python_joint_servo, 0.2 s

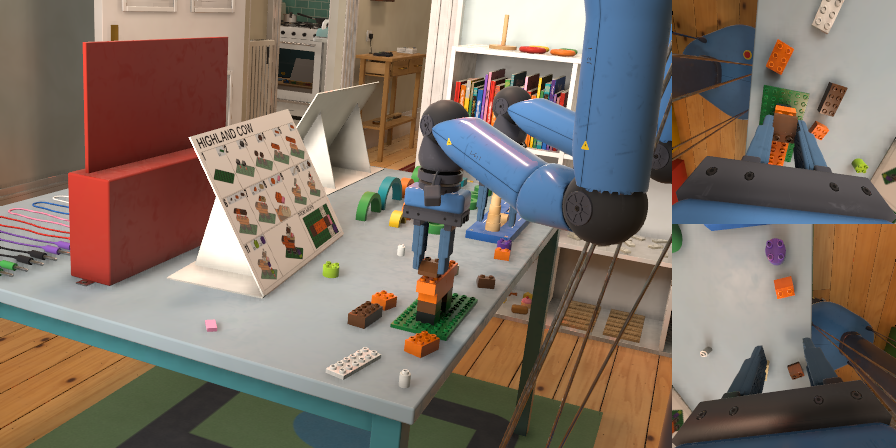R joints 20 -17 120 1 -102 -118, 313 -298 108, 1 1 -100, -99 -14 -1, 52. L joints -32 -12 116 0 -105 -55, 316 67 113, -1 0 -100, 100 5 -1, 31. Torso joints 733. Base. Camera -66 1207 520, 42 -86 -29, -89 -46 7
right.servo_j([0.351, -0.300, 2.086, 0.011, -1.784, -2.058])
right.gripper.move(0.052)
left.servo_j([-0.559, -0.202, 2.021, 0.004, -1.825, -0.963])
left.gripper.move(0.031)
torso.move(0.733)
base.move(0.000, 0.000, 0.000)

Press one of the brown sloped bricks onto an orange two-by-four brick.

right.servo_j([0.546, -0.242, 1.963, 0.003, -1.719, -2.272])
left.servo_j([-0.560, -0.202, 2.020, 0.003, -1.823, -0.963])
left.gripper.move(0.000)
